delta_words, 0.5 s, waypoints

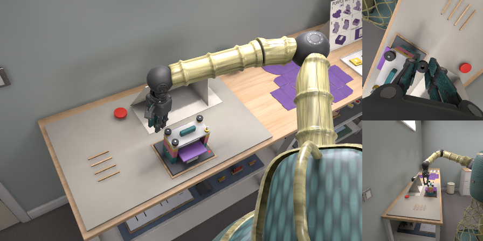R -5 885 689, -1 100 1, -74 -1 67, 23. Base. Camera 1097, 8 78 62, 100 -10 0

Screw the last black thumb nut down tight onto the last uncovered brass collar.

R right 163 up 1 away 13 ccw 27 close 9
